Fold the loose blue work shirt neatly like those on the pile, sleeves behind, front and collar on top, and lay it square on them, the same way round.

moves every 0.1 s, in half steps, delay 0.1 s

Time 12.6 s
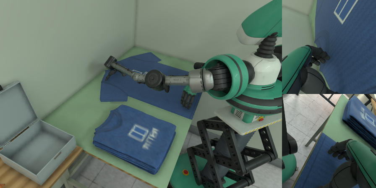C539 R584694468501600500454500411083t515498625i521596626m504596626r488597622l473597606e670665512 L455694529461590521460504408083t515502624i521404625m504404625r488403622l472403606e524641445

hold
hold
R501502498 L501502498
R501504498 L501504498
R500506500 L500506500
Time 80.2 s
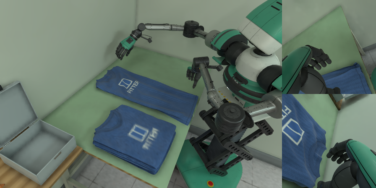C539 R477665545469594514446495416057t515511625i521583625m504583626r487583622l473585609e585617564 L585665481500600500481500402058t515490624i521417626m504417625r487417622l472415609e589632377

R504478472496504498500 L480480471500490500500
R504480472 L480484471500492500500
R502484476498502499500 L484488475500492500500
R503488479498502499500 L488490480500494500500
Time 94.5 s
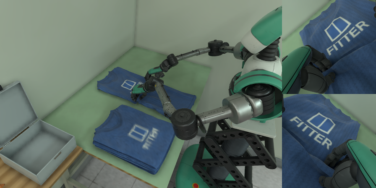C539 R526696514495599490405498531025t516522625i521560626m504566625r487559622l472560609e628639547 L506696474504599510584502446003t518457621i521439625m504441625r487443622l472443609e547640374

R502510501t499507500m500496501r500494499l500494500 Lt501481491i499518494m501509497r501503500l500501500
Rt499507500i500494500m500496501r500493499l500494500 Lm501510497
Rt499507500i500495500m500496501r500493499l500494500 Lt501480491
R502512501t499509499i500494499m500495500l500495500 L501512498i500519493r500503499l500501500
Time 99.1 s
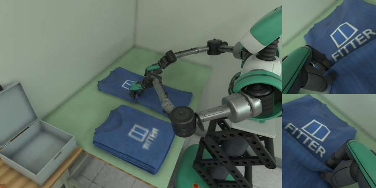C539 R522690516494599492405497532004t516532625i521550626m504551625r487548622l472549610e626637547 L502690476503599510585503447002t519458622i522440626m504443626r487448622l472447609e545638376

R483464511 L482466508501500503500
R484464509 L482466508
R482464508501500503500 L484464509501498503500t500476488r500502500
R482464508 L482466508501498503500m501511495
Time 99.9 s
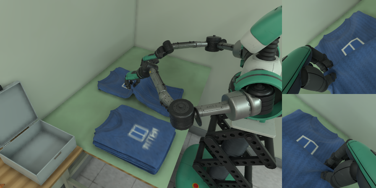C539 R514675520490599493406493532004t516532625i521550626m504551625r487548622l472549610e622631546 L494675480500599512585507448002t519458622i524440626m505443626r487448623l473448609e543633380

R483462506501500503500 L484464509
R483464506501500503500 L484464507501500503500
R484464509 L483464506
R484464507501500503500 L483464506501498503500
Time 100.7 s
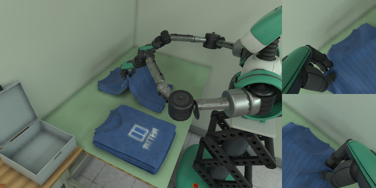C539 R507660523487599495406489532004t516532625i521550626m504551625r487548622l472549610e617625544 L487660483496599513585510448002t519458622i524440627m505443626r488448622l473448609e542626385

R497490501 L497490501502500501500
R500494500
R500496500 L500498500
hold
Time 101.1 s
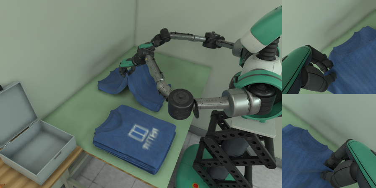C539 R506658524487599496406489532004t516532625i521550626m504551625r487548622l472549610e616624543 L486658483496599514585511448002t519458622i524440627m505443626r488448622l473448609e542625386

hold
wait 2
R500492500501500503500 L500492500501500503500
R500484500 L500482500
R500474500502502505500 L500472500502500505500
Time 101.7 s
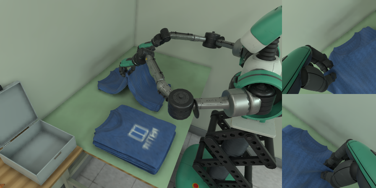C539 R505657524486599496406488532004t516532625i521550626m504551625r487548622l472549610e616624544 L486657483495599514585512448002t519458622i524440627m505443626r488448622l473448609e542625386

R498466499503502506500 L497466501503500506500
R497464501503500506500 L497462501503498506500
R497462501503500506500e500480504 L497462501503498506500
R497464501502500508500 L497464501503500506500e497484496
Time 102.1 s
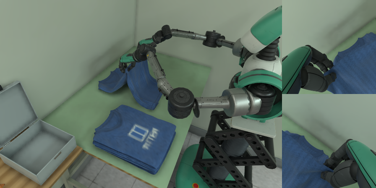C539 R505650524482598498407483532004t516532625i521550626m504551625r487548622l472549610e616623544 L486650484491598516584516449002t519458622i524440627m505443626r488448622l473448609e541623385

R499464502502500508500 L497464501503500506500
R499470502 L497468501503500506500
R499480502501502503500 L500480500
R498490499 L500488500501500503500
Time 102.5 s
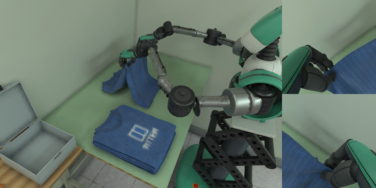C539 R504644524477597499408479532004t516532625i521551626m504551625r487548622l472549610e617619545 L485644484486597518584521449002t520458622i524440627m505443626r488448622l473448609e541621384

hold
R500498500
R502498501
hold
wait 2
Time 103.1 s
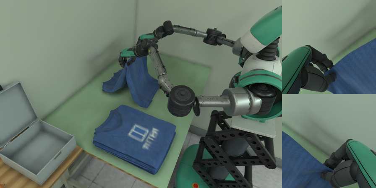C539 R504643524477597499408478533004t516532625i521551626m504551625r487548622l472549610e617619545 L485643484486597518583522449002t520458622i524440627m505443626r488448622l473448609e541620384

hold
R500492500 L500492500
R503480499e499504493 L500480500e505500507
R503466499501500503500e501500487 L503466499e510494510
R503458499e501486482 L504458497e515484510
R504452497e499476481 L503452499e517476511
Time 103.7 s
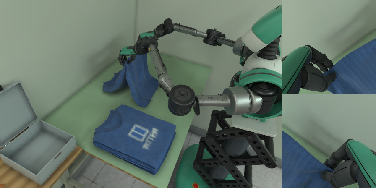C539 R504639524476597500408478533004t516532625i521551626m504551625r487548622l472549610e617619543 L484639484486597518583522449002t520458622i524440627m505443626r488448622l473448609e542620386

R503444499e497470480 L503446499e516470513
R500452500e499468481 L502450501e515468510
R500456500e500466484 L500456500501500503500e514466508
R501458498e501464485 L500458500e512464507
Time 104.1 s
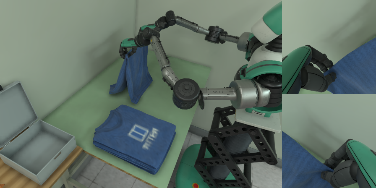C539 R504628524476597500408477533004t516532625i521551626m504551625r487548622l472549610e617613539 L485627484486597518583522449002t520458622i524440627m505443626r488448622l473448609e545613388

R500456500e501462485 L500456500e511462508
R500458500e501462487 L502458501e511462508
R501458498e501464487 L500458500e511462508
R500458500e501462487 L500456500e511462508
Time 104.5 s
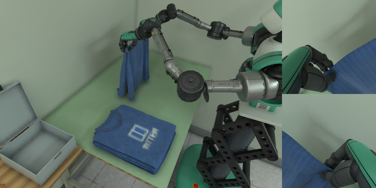C539 R504618524476597500408477533004t516532625i521551626m504551625r487548622l472549610e617605536 L485618484485597518583523449002t520458622i524440627m505443626r488448622l473448609e548606390

R500458500e501460487 L500456500e511460508
R500454500e499460486 L501456498e510460510
R502454501e499460486 L501454498500498500500e510460510
R500454500e498460487 L500454500e509460509
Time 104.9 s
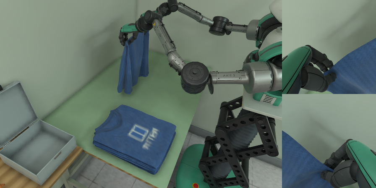C539 R504609524476597500408477533004t516532625i521551626m504551625r487548622l472549610e617597533 L485609484485597518583523449002t520458622i524440627m505443626r488448622l473448609e550597392

R501458498e498462487 L502458501e509462509
R500460500500500500500e498464487 L500458500e509464509
R500456500e498464487 L500458500e509462509
R501460498e498466487 L500460500498500499500e509464509
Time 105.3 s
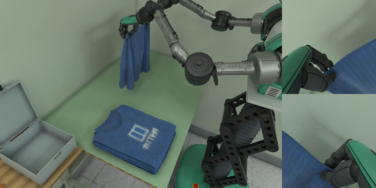C539 R504600524476597500408477533004t516532625i521551626m504552625r487548622l472549610e617589531 L485600484485597518584523450002t520458622i524440627m505443626r488448622l473448609e552589394

R501468498e498472487 L501468498e509470509
R502480501501500498500e498482487 L501480498e510484508
R500490500e497496489 L500490500e507498508
Re497506494 Le505506507
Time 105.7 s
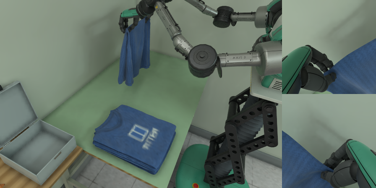C539 R504593524476597500408478533004t516532625i521551626m504551625r487548622l472549610e616583528 L485593484485597517584522450002t520458622i524440627m505443626r488448622l473448609e554583395

hold
hold
hold
hold
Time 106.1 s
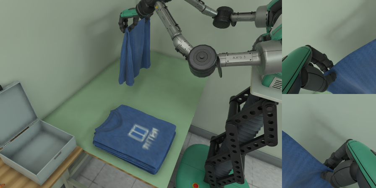C539 R504593524477597500408478533004t516532625i521551626m504551625r487548622l472549610e616583527 L484593484485597517584522450002t520458622i524440627m505443626r488448622l473448609e554584396

hold
hold
hold
hold
hold
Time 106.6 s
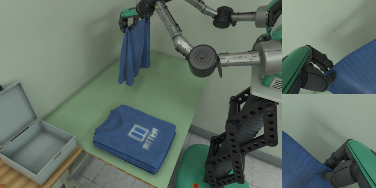C539 R504593524477597500408478533004t516532625i521551626m504551625r487548622l472549610e616583527 L484593484485597517584522450002t520458622i524440627m505443626r488448622l473448609e554584396

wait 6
B500502499
B500507499
L501498498 B500514500
R498498495500500500500 B500522500
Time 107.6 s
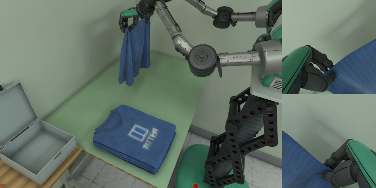C539 R504593524477597500408478533004t516532625i521551626m504551625r487548622l472549610e616583526 L484593484485597517584522450002t520458622i524440627m505443626r488448622l473448609e554584395

B500530500
B499538500
B499544500
B500549499
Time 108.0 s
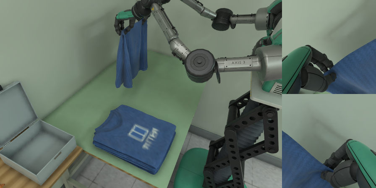C539 R499593513477597500408478533004t516532625i521551626m504551625r487548622l472549610e611583515 L479593473485597517584522450002t520458622i524440627m505443626r488448622l473448609e549584384

R500496496 B500553499
B499557500
B499559500
B500560500
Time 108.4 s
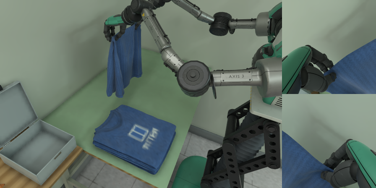C539 R489593493477597500408478533004t516532625i521551626m504551625r487548622l472549610e601583495 L470593453485597517584522450002t520458622i524440627m505443626r488448622l473448609e539584364

B500560500
B499559500
B499556499
B500552499
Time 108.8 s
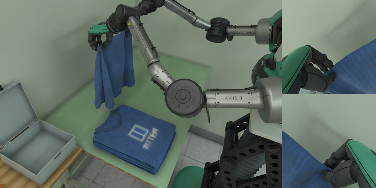C539 R478593469477597500408478533004t516532625i521551626m504551625r487548622l472549610e591583472 L459593429485597518584522450002t520458622i524440627m505443626r488448622l473448609e529584341

B500547500
B500541500
B500535500
B500528500
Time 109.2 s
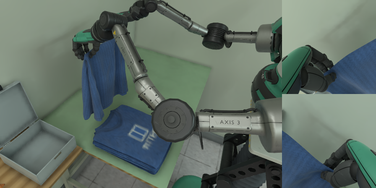C539 R470593450477597500408478533004t516532625i521551626m504551625r487548622l472549610e582583453 L450593410485597518584522450002t520458622i524440627m505443626r488448622l473448609e520584323

L504498505500500500500 B499520500
B500511500
hold
hold
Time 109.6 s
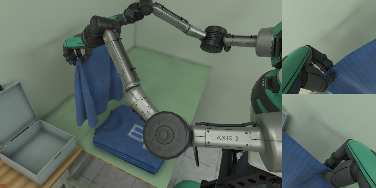C539 R466593442477597500408478533004t516532625i521551626m504551625r487548622l472549610e578583445 L447593402486597518584522450002t520458622i524440627m505443626r488448622l473448609e516584315

hold
hold
hold
hold
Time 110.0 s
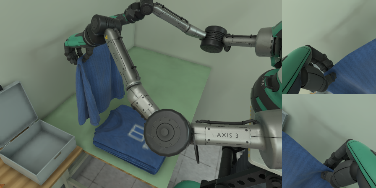C539 R466593444477597500408478533004t516532625i521551626m504551625r487548622l472549610e578583445 L447593404485597518584522449002t520458622i524440627m505443626r488448622l473448609e516584315

hold
hold
L501498503
hold
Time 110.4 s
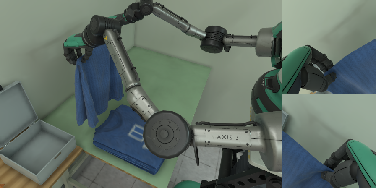C539 R466593443477597500408478533004t516532625i521551626m504551625r487548622l472549610e578583445 L447593403485597518584522450002t520458622i524440627m505443626r488448622l473448609e516584315

hold
hold
hold
hold
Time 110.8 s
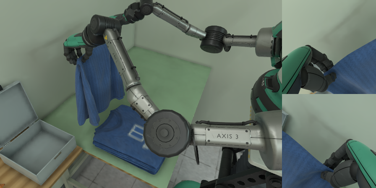C539 R466593443477597500408478533004t516532625i521551626m504551625r487548622l472549610e578583445 L447593403485597518584522449002t520458622i524440627m505443626r488448622l473448609e516584315

hold
hold
hold
hold
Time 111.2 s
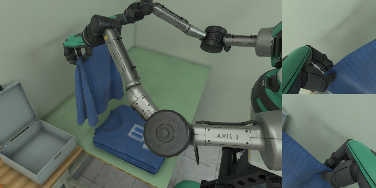C539 R466593443477597500408478533004t516532625i521551626m504551625r487548622l472549610e578583445 L447593403485597518584522449002t520458622i524440627m505443626r488448622l473448609e516584315

hold
hold
hold
hold
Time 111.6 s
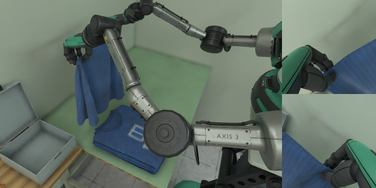C539 R466593443477597500408478533004t516532625i521551626m504551625r487548622l472549610e578583445 L447593403485597518584522450002t520458622i524440627m505443626r488448622l473448609e516584315

hold
hold
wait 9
R497502501 L497502501
R492506502 L492506502
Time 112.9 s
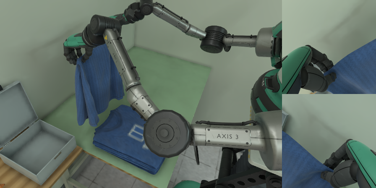C539 R466593443477597500408478533004t516532625i521551626m504551625r487548622l472549610e578583445 L447593403485597518584522450002t520458622i524440627m505443626r488448622l473448609e516584315

R485512503 L485514503
R479518505 L479520505
R476526507501500503500 L477526505502500501500
R477532505 L477530505
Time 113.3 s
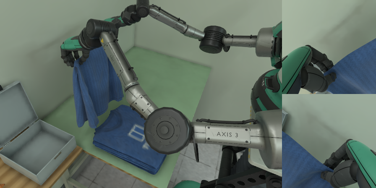C539 R463596444477597500408478533004t516532625i521551626m504551625r487548622l472549610e577583443 L443596404486597518584522449002t520458622i524440627m505443626r488448622l473448609e516583316

R485536503 L485536503501500503500
R492536502502500501500 L493536501
R505538496 L505538496
R516538491500500500500 L516538491
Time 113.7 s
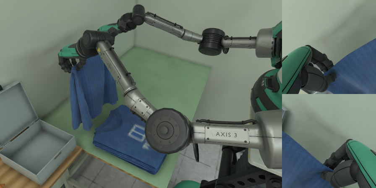C539 R459604445476597500408477533004t516532625i521551626m504551625r487548622l472549610e576584441 L440604404485597518583523449002t520458622i524440627m505443626r488448622l473448609e517585318

R528534486 L528532486501500498500
R536526484498500499500 L536526484
R539516483499498497500 L540516481499500497500
R541508484499498497500 L541510479497500496500
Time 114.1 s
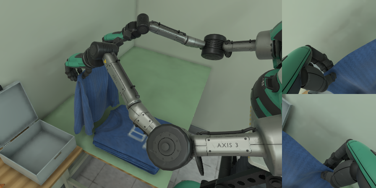C539 R465611442477597500408478533004t516532625i521551626m504551625r487548622l472549610e580591443 L446611402485597519583522450002t520458622i524440627m505443626r488448622l473448609e519592312

R543504480497500496500 L543504480
R546504479 L543504480497500496500
R546504479497500496500 L544504478
R544504478e527510517 L544506478497500496500e505512466
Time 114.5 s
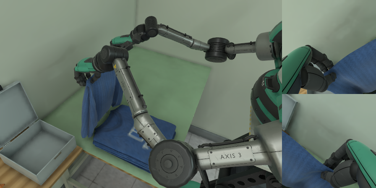C539 R475612437478598499408480533004t516532625i521551626m504551625r487548622l472549610e587596447 L455612397487598517584520449002t520458622i524440627m505443626r488448622l473448609e520596306

R541506479497500496500 L544508478
R543510480498498495500 L543508480498502495500
R541512479 L541512479
R540514481499500497500 L540514481497500496500
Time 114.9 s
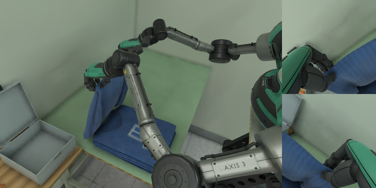C539 R484614433481598498407483532004t516532625i521551626m504551625r487548622l472549610e593598450 L464614393490598516584517449002t520458622i524440627m505443626r488448622l473448609e522600299

R540516481497500496500 L542516482497500496500
R542518482498500495500 L540516481
R540518481498500495500 L540518481498502495500
R537518482 L538520480
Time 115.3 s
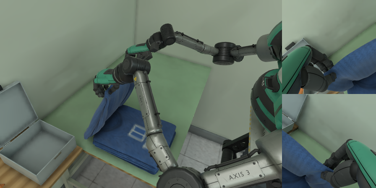C539 R493618429483599497407485533004t516532625i521550626m504551625r487548622l472549610e599602451 L473618389491598515584515449002t519458622i524440627m505443626r488448622l473448609e524603293

R537520482497498496500 L537520482497500496500
R537522482 L537520482497500496500
R537524482497500496500 L536524484
R536526484 L536526484499500497500
